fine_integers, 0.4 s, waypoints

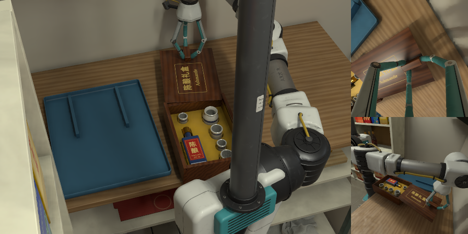R 735 -330 88, -9 6 -99, 11 -99 -7, 37, tips 0 -18 199, 36 20 199, -15 7 199. Base. Camera -424 403 1223, 59 -35 -73, -51 -86 0
73459,-33015,8831,-30648,-1697,1286,3740,0,-1799,19879,3615,2006,19863,-1452,661,19864,0,0,0

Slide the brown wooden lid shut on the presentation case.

73073,-32092,8831,-30891,-2304,1464,2335,-100,350,19171,2502,1026,19664,750,-1630,18566,4,-14,0
